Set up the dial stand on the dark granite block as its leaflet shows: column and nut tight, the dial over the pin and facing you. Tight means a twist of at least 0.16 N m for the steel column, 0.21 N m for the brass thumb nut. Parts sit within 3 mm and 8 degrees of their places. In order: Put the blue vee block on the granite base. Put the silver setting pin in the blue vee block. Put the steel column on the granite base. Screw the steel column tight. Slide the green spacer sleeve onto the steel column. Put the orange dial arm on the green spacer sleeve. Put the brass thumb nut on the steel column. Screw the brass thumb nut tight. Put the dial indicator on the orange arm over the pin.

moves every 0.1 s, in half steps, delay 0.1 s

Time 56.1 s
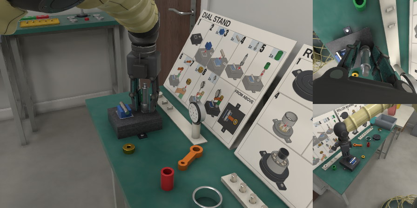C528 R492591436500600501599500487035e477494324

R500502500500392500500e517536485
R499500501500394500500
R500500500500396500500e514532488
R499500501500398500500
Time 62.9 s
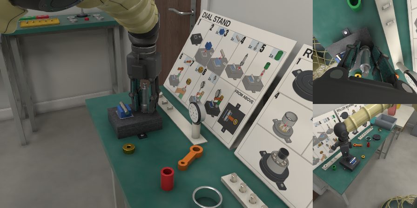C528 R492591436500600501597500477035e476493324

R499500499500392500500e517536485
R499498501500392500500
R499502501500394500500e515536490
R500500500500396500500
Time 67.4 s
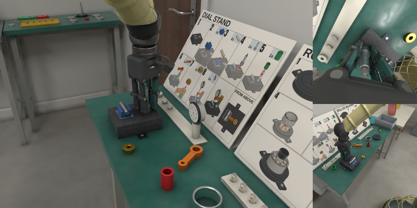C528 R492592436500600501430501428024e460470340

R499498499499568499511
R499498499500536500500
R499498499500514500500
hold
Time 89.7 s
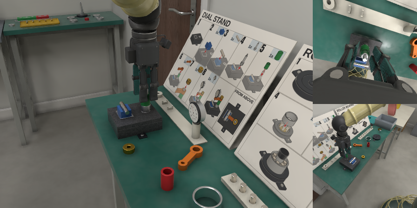C528 R492581436500600501537501407039e471484325

R512420476499490501500e488480463
R523428450500480500500e492488442
R536462421500472500500e500504422
R546496406500470500500e507520412
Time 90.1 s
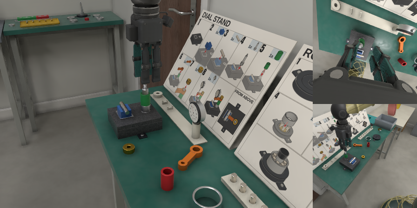C528 R494567433499600501542501409039e469480317

R547524401500470500500e509534409
R546538403499472499500e509540415
R543548406499474499500e507542421
R542556410500476500500e507544426
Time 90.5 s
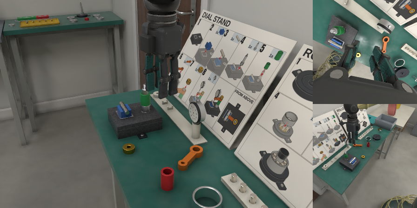C528 R504568410500600501563501422039e470486297

R538564414500474500500e506548431
R536568421499474499500e506548439
R530572437499478499500e507546455
R522574454500484500500e508540469
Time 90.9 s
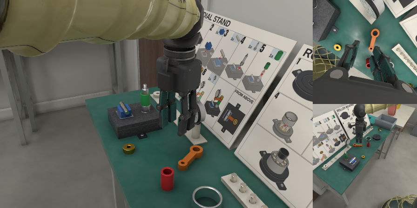C528 R513581391500600501577501436039e471496282

R509560476500492500500e507528484
R501538493
R499516501
R499506501
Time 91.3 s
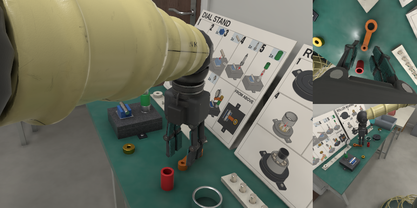C528 R516594385500600502581501442039e473503278

hold
hold
R499512501500498500500
R499526504
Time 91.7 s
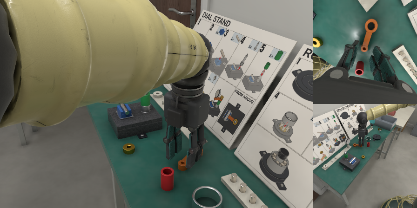C528 R516595385500600501581501442039e473503278

R500532503500498500500
R501528501
R499516501
R499504501
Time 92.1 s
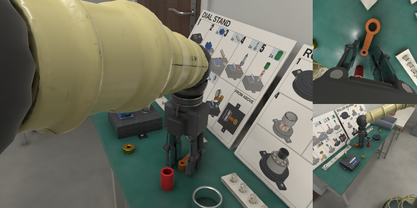C528 R516601385500600501582501443039e474505279

hold
R500498500499500499472
hold
R499500501500500500500
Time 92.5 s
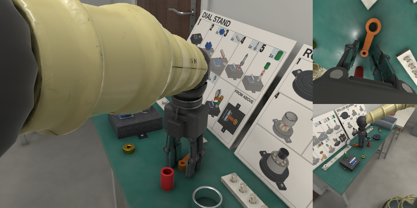C528 R516602385500600501582501443039e474505280

Re501508493
hold
hold
hold
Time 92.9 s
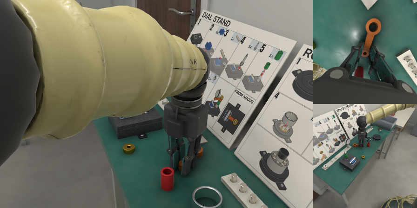C528 R516602385500600501582500443018e475505279

R497482503500502500490
R492462509500504500500
R477434527500512500500
R460418548500520500500e488456524
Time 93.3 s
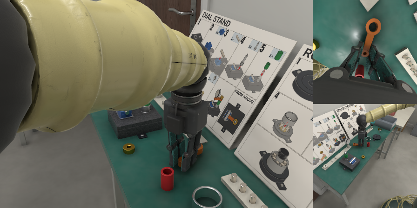C528 R516598386500600501581501442018e474503279

R445414563500524500500e490452537
R435422574500524500500e490448548
R432430579500524500500e490446560
R428438584500526500500e487448565
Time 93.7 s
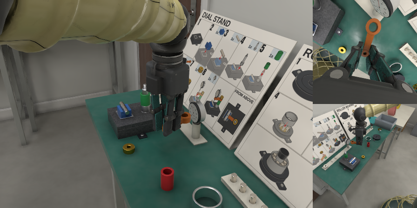C528 R505581398501600501571500429018e471493287

R426444587500526500500e486448570
R423452587501526501500e485450574
R424466585501528501500e485456577
R430482579501530501500e485464577
